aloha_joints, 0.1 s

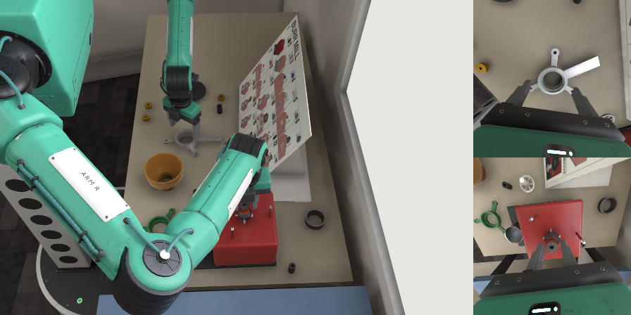R joints 72 48 -99 110 -111 73 -29, 500 -219 930, 0 -1 -100, 100 9 0, 34. L joints 52 40 -107 118 -138 71 -34, 326 145 804, -1 -1 -100, 81 -58 0, 86. Torso joints 783. Base. Camera 457 -802 1887, 2 61 -79, 100 -3 0
[0.906, 0.699, -1.874, 2.059, -2.408, 1.236, -0.602, 0.78, 1.250, 0.834, -1.737, 1.921, -1.931, 1.279, -0.498, 0.31, 0.783, 0.000, 0.000, 0.000]

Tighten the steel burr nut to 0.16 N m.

[0.906, 0.699, -1.875, 2.059, -2.408, 1.236, -0.602, 0.78, 1.280, 0.832, -1.773, 1.923, -1.920, 1.258, -0.953, 0.31, 0.783, 0.000, 0.000, 0.000]
